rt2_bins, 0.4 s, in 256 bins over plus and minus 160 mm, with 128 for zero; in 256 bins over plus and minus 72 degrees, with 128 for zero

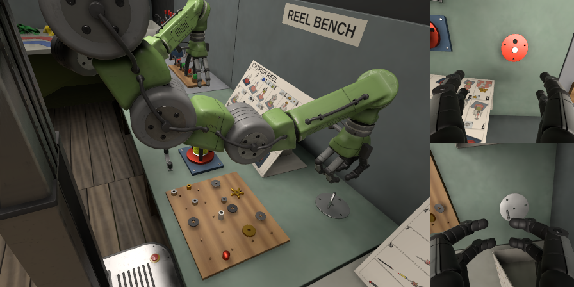R 600 -266 133, -1 0 -100, 99 -13 -1, 32, tips 18 -29 131, 18 19 131, -18 18 131, -18 -19 130. L 444 372 199, 0 0 -100, -1 100 0, 126, tips 18 74 147, 18 -74 147, -18 -74 147, -18 74 147. Base. Camera 58 -582 588, 38 73 -57, 90 -42 6

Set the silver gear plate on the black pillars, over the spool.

0 132 122 122 128 128 137 217 128 135 128 128 126 128 128 127 128 128 130 128 128 128 128 128 128 128 0 128 128 128 128 128 128 128 128 128 128 128 128 128 128 128
